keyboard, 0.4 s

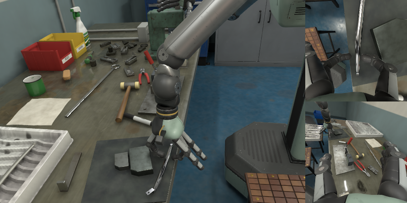R 70 259 1157, -60 26 -76, -80 -30 52, 126, tips 0 -75 145, 23 74 147, 0 74 147, -23 74 147. L -6 546 535, -5 99 -16, -94 1 35, 20, tips 0 20 129, 23 -103 129, 0 -18 131, -23 -103 129. Camera 559, -5 53 84, 100 10 0

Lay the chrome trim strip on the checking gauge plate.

L> f7 x1
